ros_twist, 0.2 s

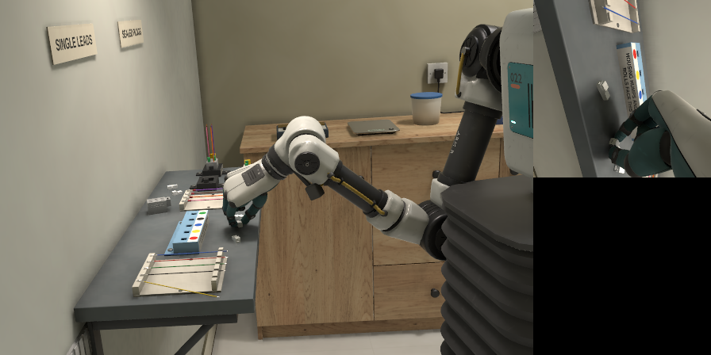R 500 -314 865, 15 -56 -82, 97 25 0, 0, tips 15 36 124, 16 58 126, 7 44 68, -10 41 60, -22 41 55. Base. Camera 599 781 1267, -14 -95 -28, -98 16 -7

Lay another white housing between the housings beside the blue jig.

twist: {linear: {x: 0.000, y: 0.000, z: 0.000}, angular: {x: 0.00, y: 0.00, z: 0.00}}
gripper: {position: 0.006}
thumb: {thumb_x: 0.000, thumb_y: -0.009, thumb_z: 0.001}
index: {index_x: -0.003, index_y: 0.009, index_z: 0.001}
middle: {middle_x: 0.000, middle_y: 0.000, middle_z: 0.000}
ring: {ring_x: 0.000, ring_y: 0.000, ring_z: 0.000}
little: {little_x: 0.000, little_y: 0.000, little_z: 0.000}
cmd_vel: {linear: {x: 0.000, y: 0.000}, angular: {z: 0.00}}
